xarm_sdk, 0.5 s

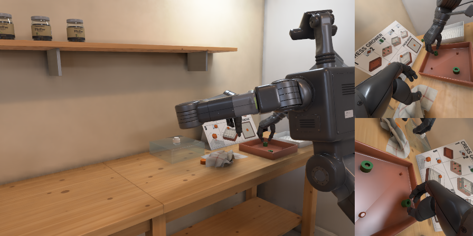R 484 -184 748, 16 -11 -98, 57 82 0, 20, tips 15 28 124, 24 65 126, 7 60 126, -10 42 56, -22 42 51. L 442 58 829, -2 -18 -98, -76 64 -10, 35, tips 15 -21 125, 24 -72 126, 7 -72 125, -10 -41 66, -22 -39 59. Base. Camera -558 1004 1156, 85 -50 -18, -51 -86 -2
right.set_servo_cartesian([483.8, -183.8, 748.2, 179.8, 11.3, 145.3])
right.set_gripper_position(176)
right.move_thumb(15.3, 28.0, 124.4)
right.move_index(24.5, 65.4, 126.0)
right.move_middle(6.7, 60.4, 125.6)
right.move_ring(-10.4, 42.3, 56.2)
right.move_little(-21.9, 42.0, 51.1)
left.set_servo_cartesian([441.6, 57.8, 828.7, -174.1, -8.9, -131.2])
left.set_gripper_position(312)
left.move_thumb(14.9, -21.4, 124.8)
left.move_index(23.8, -71.7, 125.6)
left.move_middle(6.7, -71.7, 125.1)
left.move_ring(-9.6, -40.7, 66.0)
left.move_little(-21.7, -39.3, 59.1)
base.move(0.0, 0.0, 0.0)

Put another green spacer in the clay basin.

right.set_servo_cartesian([483.4, -182.6, 819.5, 179.9, 11.4, 145.3])
right.set_gripper_position(311)
right.move_thumb(15.2, 22.1, 124.9)
right.move_index(23.5, 72.4, 126.0)
right.move_middle(6.7, 72.4, 125.6)
right.move_ring(-10.3, 40.9, 63.6)
right.move_little(-20.7, 39.6, 57.5)
left.set_servo_cartesian([441.4, 58.3, 828.8, -174.1, -8.9, -131.2])
left.set_gripper_position(311)
left.move_thumb(15.0, -21.5, 124.8)
left.move_index(23.8, -72.3, 125.6)
left.move_middle(6.7, -71.3, 125.0)
left.move_ring(-9.6, -40.7, 66.2)
left.move_little(-21.6, -39.3, 59.2)
base.move(-0.2, 0.1, 0.0)
